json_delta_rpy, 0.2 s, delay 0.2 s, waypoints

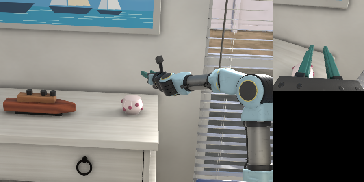R 515 -748 1466, 36 -92 -13, -93 -36 -1, 27. Camera 500 896 2001, 3 -94 -35, -100 -5 3

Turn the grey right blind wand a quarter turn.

{"arm": {"position": {"x": -85.4, "y": -67.5, "z": -19.8}, "rotation": {"roll": 2.0, "pitch": 0.6, "yaw": -19.5}}}
